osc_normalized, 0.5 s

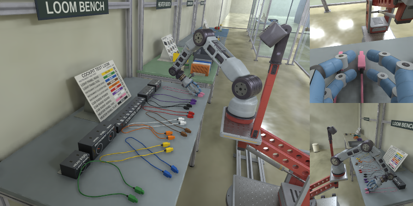R 582 -316 33, -81 11 -57, 13 99 0, 16, tips 18 -16 146, 18 16 146, -18 16 146, -18 -17 146. Base. Camera 420 1260 679, 28 -86 -44, -94 -33 4

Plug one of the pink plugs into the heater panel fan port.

[-0.015, -0.001, -0.016, 0.000, 0.000, 0.000, 0.98, 0.000, 0.057, 0.006, 0.000, -0.040, 0.008, 0.000, -0.040, 0.008, 0.000, 0.040, 0.008, 0.000, 0.000, 0.000]
